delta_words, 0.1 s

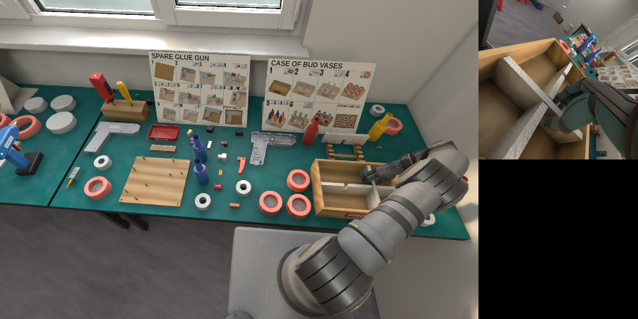R 485 708 356, -5 100 2, -100 -5 6, 23, tips 13 22 105, 18 57 105, 3 58 106. Base. Head 4 57. Camera 771, 0 84 54, 100 0 0

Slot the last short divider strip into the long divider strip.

R up 28 cw 1 open 3t500499500i499502500m500501499 B500500500
